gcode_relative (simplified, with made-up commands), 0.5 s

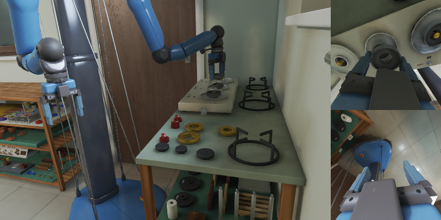R 215 -220 129, 0 0 -100, 0 -100 0, 94. L 256 599 130, 0 0 -100, -1 -100 0, 79. Base. Camera 1010 -464 384, -71 63 -32, 68 73 -7

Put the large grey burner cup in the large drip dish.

T2 G91 G1 X-40.8 Y108.6 Z-0.9 A-0.2 B-0.2 C4.3 S69.3
